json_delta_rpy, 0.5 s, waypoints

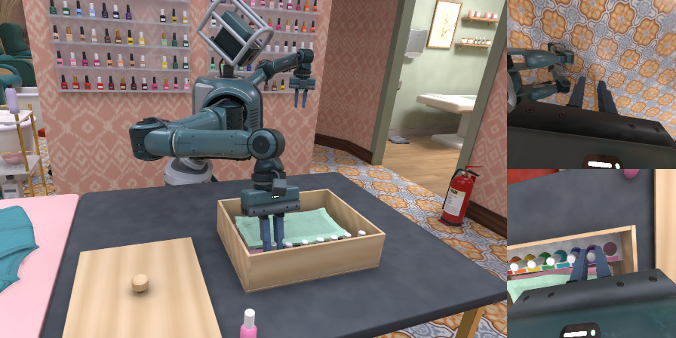R 184 -680 69, 12 -29 -95, -92 -40 1, 15. L 335 264 195, 0 0 -100, 100 0 0, 23. Base. Camera 130 -1252 457, 1 93 -36, 100 1 6

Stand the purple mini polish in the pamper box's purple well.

{"right": {"position": {"x": -0.2, "y": 0.0, "z": -4.5}, "rotation": {"roll": 0.2, "pitch": 0.0, "yaw": -0.9}, "grip": 0.09}, "left": {"position": {"x": -0.1, "y": 0.0, "z": 0.0}, "rotation": {"roll": 0.1, "pitch": -0.5, "yaw": 0.0}}, "base": {"forward": 0.1, "left": 0.0, "turn_left": 0.0}}
